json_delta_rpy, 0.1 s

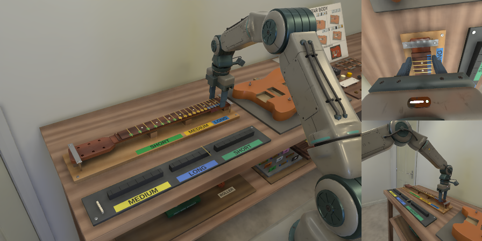R 671 -182 52, 1 0 -100, -100 0 -1, 54. Base. Camera -46 468 650, 67 -45 -59, -54 -84 3

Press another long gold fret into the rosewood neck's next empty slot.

{"arm": {"position": {"x": 0.1, "y": -0.4, "z": 0.5}, "grip": 0.40}}
